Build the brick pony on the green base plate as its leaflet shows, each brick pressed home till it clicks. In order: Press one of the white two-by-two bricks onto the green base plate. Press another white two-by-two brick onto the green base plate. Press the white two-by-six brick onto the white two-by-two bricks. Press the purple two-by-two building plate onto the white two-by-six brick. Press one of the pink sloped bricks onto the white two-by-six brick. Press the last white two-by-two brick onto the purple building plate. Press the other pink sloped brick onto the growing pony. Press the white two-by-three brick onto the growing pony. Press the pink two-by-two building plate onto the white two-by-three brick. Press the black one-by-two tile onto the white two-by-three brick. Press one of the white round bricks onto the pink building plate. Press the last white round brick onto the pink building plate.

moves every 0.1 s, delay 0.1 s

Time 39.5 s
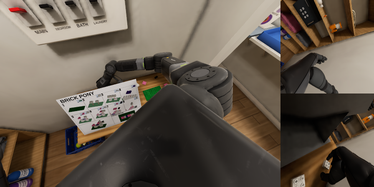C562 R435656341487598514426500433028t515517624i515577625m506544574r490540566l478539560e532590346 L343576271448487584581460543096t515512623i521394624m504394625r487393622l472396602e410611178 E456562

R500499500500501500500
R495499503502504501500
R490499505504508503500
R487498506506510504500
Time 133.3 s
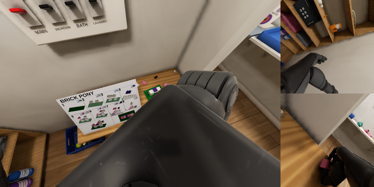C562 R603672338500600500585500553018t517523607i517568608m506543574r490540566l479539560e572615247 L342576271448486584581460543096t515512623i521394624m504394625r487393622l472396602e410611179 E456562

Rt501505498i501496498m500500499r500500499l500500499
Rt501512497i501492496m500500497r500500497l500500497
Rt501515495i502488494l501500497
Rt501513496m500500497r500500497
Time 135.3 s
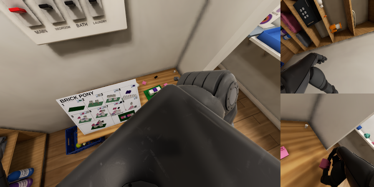C562 R586660341501600501568499573016t518525607i518567608m507544563r490543556l478542551e582607244 L342576271448486584581460543096t515512623i521394624m504394625r487393622l472396602e410611179 E456562

R449486517500474501500e512498517
R450486519500474502500e512501524
R451486519499473502500e516499530
R449488514498471501500e518496533
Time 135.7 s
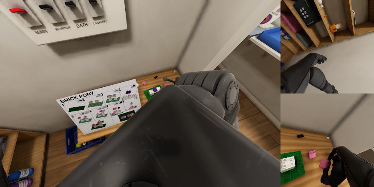C562 R565654348499600502537499593016t518525607i518567608m507544563r490543556l478542551e588606252 L342576271448486584581460543096t515512623i521394624m504394625r487393622l472396602e410611179 E456562

R448491507499470501500e517493532
R448496497499471500500
R448500487500472500500
R450503480501474500500
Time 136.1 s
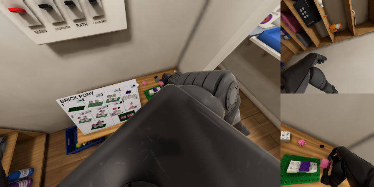C562 R543650350499600499495501600016t518525607i518567608m507544563r490543556l478542551e595604265 L342576271448486584581460543096t515512623i521394624m504394625r487393622l472396602e410611178 E456562

R454506478501476500500
R464509482500482499500
R476510488500489500500
R488506494500494500500t499512495i503485493m500501500
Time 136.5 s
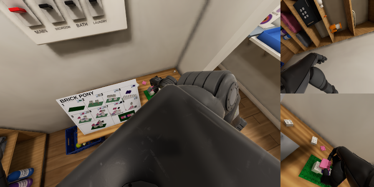C562 R525653342500600500462500593016t518525607i518567608m507544563r490543556l478542551e595605270 L342576271448486584581460543096t515512623i521394624m504394625r487393622l472396602e410610178 E456562

R496502498
hold
hold
R500503502501503501500
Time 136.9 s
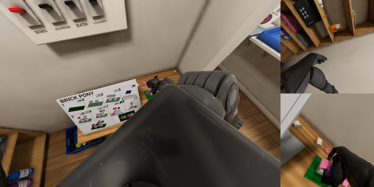C562 R522654340500600500457500590016t517525607i519567608m507545563r490543556l478542551e595605270 L342576271448486584581460543096t515512623i521394624m504394625r487393622l472396602e410610178 E456562

R500507502502506500500
R500509501502505500500
R499508500
R499506500501501500500
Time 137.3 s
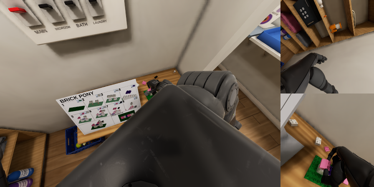C562 R522657341500600502463498593016t516525607i519567608m507545563r490543556l478542551e592607267 L342576271448486584581460543096t515512623i521394624m504394625r487393622l472396602e410610178 E456562

R500504501
R500503501
R500504501
R499504500
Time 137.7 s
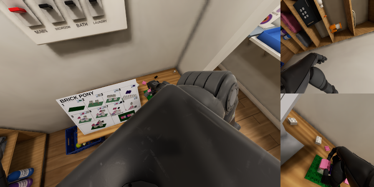C562 R522659341500600503463497593016t516525607i519567608m507545563r490543556l478542551e591608266 L342576271448486584581460543096t515512623i521394624m504394625r487393622l472396602e410610178 E456562

R499505500
R500506500
R500506500t502512496i501486493
hold
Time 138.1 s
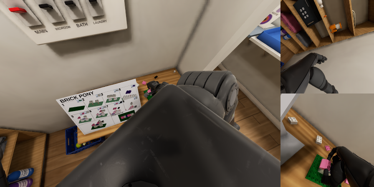C562 R522660341500600503463497593016t516525606i519567608m507545563r490543556l478542551e590608265 L342576271448486584581460543096t515512623i521394624m504394625r487393622l472396602e410610179 E456562

hold
Rt502509497i501489495
R500503500t501503499i500496499
Rt500499500i500501500
R500501501t500498500
Rt500497500i500502500
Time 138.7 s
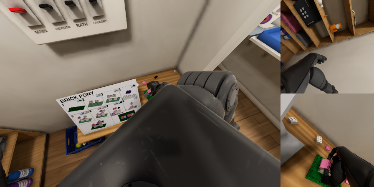C562 R522661341500600503463497593016t516525606i519568608m507545563r490543556l478542551e590608265 L342576271448486584581460543096t515512623i521394624m504394625r487393622l472396602e410610179 E456562

R500499501t500497500i500502500
Rt499494501i499507500m500499502r500499501l500499501
R500497501t500497500i499504500m500499505r500497503
R500491501t499495500i498506499m500498507r500498506l501498505
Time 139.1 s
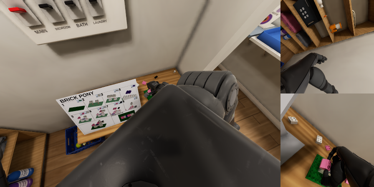C562 R522661341500600503463497593022t516521607i519571608m507545563r490542556l478541551e590608265 L342576271448486584581460543096t515512623i521394624m504394625r487393622l472396602e410610178 E456562

R499484502499499500500t500498500m500499507l501499503
R495483504499496502500m500500506l501499506e510493516
R490486508498491504500i499501500m500500504r500500502
R482488514496483507500t501500500r500500502l500500504
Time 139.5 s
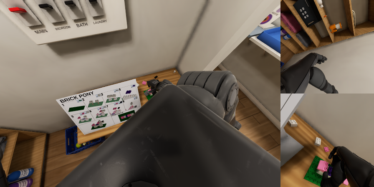C562 R521655341499600502461498592028t515517607i517577607m507543571r490540562l478540555e593607268 L342576271448486584581460543096t515512623i521394624m504394625r487393622l472396602e410610178 E456562

R475489518494476509500m500500501r500500502
R469492519493472510500r500500502
R466497516492472510500r500500502
R464503512492472510500
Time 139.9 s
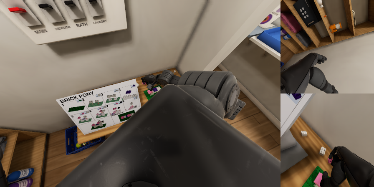C562 R511651347489599493435498576028t516517607i516577608m506543574r490540564l478539559e599598291 L342576271448486584581460543096t515512623i521394624m504394625r487393622l472396602e409610178 E456562

R463509508491472510500e482482561
R460515505491472509500e467503547
R456518502491472508500e454524532
R452518496492473506500
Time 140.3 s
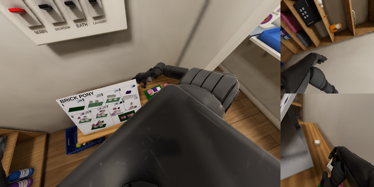C562 R496655350483595474410496544029t516517607i516577608m506544574r490540566l478540559e592592317 L342576271448487584581460543096t515512623i521394624m504394625r487393622l472396602e410611178 E456562

R448517492494475504500
R448513491499480501500
R449509491504486499500
R452504493509492497500
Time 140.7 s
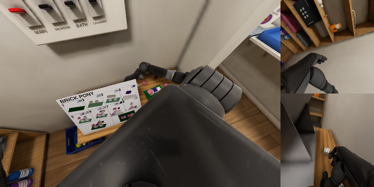C562 R476662347489592461401493511029t516517607i516577608m506544574r490540566l478540559e568605325 L342576271448487584581460543096t515512623i521394624m504394625r487393622l472396602e410611178 E456562

R455501495513497495500
R463498497513500495500
R473498498511501496500
R486499499
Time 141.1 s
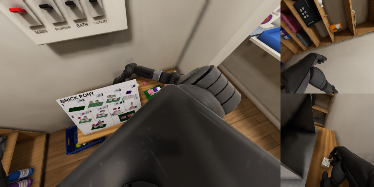C562 R458664345498597475400499503029t516517607i516577608m506544574r490540566l478540559e553609328 L343576271448487584581460543096t515512623i521394624m504394625r487393622l472396602e410611178 E456562

R495499500
hold
R501499500
hold
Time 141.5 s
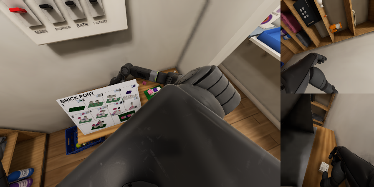C562 R454664346500598480400500503029t516517607i516577608m506544574r490540566l478540559e550609328 L343576271448487584581460543096t515512623i521394624m504394625r487393622l472396602e410611178 E456562

hold
R501499499
hold
R501499499
hold
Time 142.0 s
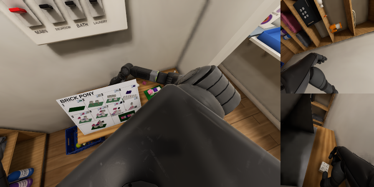C562 R454664345499598480400500503029t516517607i516577608m506544574r490540566l478540559e550609328 L343576271448487584581460543096t515512623i521394624m504394625r487393622l472396602e410611178 E456562

hold
hold
R500505500501500500500
R499511500502499500500
R500514499
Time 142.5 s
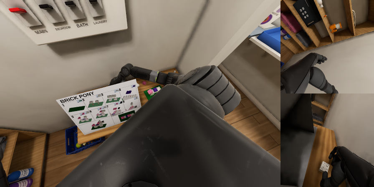C562 R454665345500598481400500503029t516517607i516577608m506544574r490540566l478540559e550609328 L343576271448487584581460543096t515512623i521394624m504394625r487393622l472396602e410611178 E456562

R500512500
R500511500
R500509500t500504500i500497500
Rt501506500i501495500
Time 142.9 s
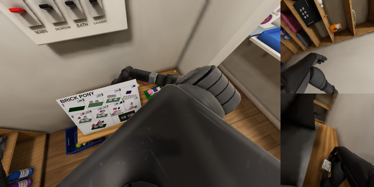C562 R454670345500598481400500503029t516517607i516577608m506544574r490540566l478540559e549611327 L343576271448487584581460543096t515512623i521394624m504394625r487393622l472396602e410611178 E456562

R500501500
Ri500495500
Ri500495500
Ri501495500
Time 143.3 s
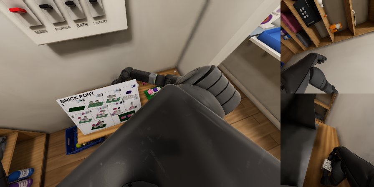C562 R454672345500598481400500502020t517523607i517571608m506544574r490540566l478540559e548611326 L343576271448487584581460543096t515512623i521394624m504394625r487393622l472396602e410611178 E456562

Rt499496500i500495500
Ri501495500
Rt500503499i500498499
Rt501510497i501495497m500500498r500500498l501500498
